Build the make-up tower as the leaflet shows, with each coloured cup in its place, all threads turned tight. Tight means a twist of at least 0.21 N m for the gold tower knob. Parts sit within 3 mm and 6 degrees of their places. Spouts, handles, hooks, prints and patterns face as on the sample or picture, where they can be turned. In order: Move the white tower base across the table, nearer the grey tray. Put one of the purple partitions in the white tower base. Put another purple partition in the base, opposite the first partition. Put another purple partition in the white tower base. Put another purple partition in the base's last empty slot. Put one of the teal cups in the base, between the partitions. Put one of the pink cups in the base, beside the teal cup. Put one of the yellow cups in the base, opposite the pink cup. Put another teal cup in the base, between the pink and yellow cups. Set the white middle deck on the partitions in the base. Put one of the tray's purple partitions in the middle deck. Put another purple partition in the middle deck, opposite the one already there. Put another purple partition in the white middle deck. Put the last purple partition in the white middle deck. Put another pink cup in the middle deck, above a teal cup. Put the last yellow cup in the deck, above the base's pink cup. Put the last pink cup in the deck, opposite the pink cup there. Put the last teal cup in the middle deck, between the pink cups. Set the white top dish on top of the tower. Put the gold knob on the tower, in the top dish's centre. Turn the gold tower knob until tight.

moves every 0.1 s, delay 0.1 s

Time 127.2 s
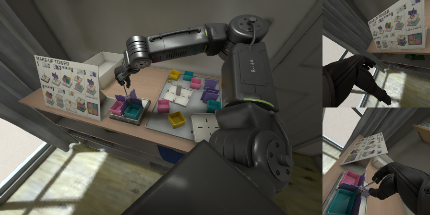C549 R466580352492599511424487563020t513523604i520555605m505556605r492534555l482533550e563533336 L381575279500600500561500421080t513510603i518411604m503410605r489410602l476412586e395515186 E462549

R549505541499525504500e535517492
R545511547499525504500e530517493
R542515551500525504500
R539518554500525504500
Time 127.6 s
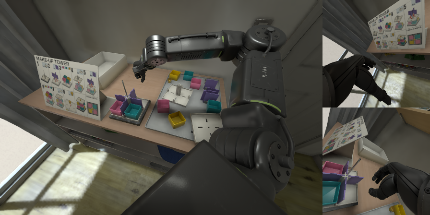C549 R481582366491599512444485582020t513523604i520555605m505556605r492534555l482533550e574538333 L381575279500600500561500421080t513510603i518411604m503410605r489410602l476412586e395515186 E462549

R537521557501524503500
R535523558501524503500
R534525559501524503500
R533526559501524503500e493508505
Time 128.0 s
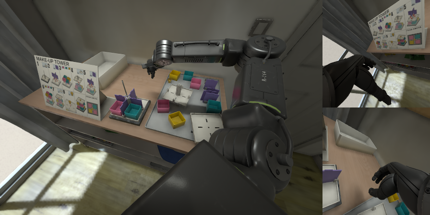C549 R492589385490598514468483593020t513523604i520555605m505556605r492534555l482533550e576543333 L381575279500600500561500421080t513510603i518411604m503410605r489410602l476412586e395515186 E462549

R532527559502524503500e488506507
R532527559502524503500e483504509
R532528558502525503500e481508510
R533528557502525502500e478515512
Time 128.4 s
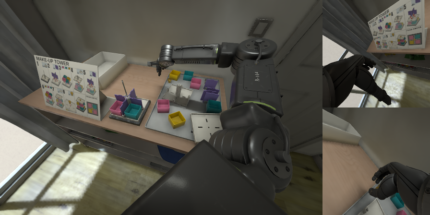C549 R502598404491598518495482598020t513523604i520555605m505556605r492534555l482533550e572545335 L381575279500600500561500421080t513510603i518411604m503410605r489410602l476412586e395515186 E462549

R534529555503525502500
R536529553503525502500
R538529550503525502500
R540528545503524502500
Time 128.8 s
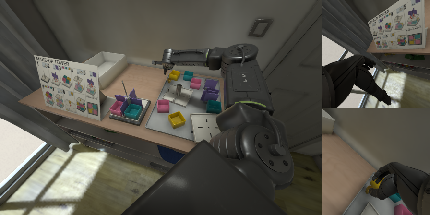C549 R513607422494598521522480596020t513523604i520555605m505556605r492534555l482533550e565551339 L381575279500600500561500421080t513510603i518411604m503410605r489410602l476412586e395515186 E462549

R540526540504523501500
R536522532504520501500e473516508
R531518525504517500500e476514506
R524514518503513500500e479511504
